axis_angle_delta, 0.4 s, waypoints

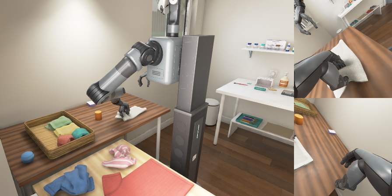R 476 -237 907, -1 0 -100, 91 42 0, 50, tips 16 14 124, 27 80 125, 6 80 125, -16 80 121. L 384 87 760, 1 -1 -100, -10 99 -1, 29, tips 18 -28 121, 26 -73 124, 6 -76 123, -15 -74 121. Base. Camera -560 910 1378, 61 -70 -36, -75 -66 2

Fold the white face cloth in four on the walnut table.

right position: 0.1 0.0 0.0; gripper: 5.0; thumb: 0.0 0.0 0.0; index: 0.0 0.0 0.0; middle: 0.0 -0.1 0.0; ring: 0.0 0.0 0.0
left position: -0.1 0.7 -0.3; rotation: 0.91 0.41 0.03 0.4; gripper: 1.5; thumb: 0.0 -0.7 -0.1; index: 0.0 0.8 -0.1; middle: 0.0 0.7 0.0; ring: 0.0 0.7 0.0
base: 0.0 0.0 0.0
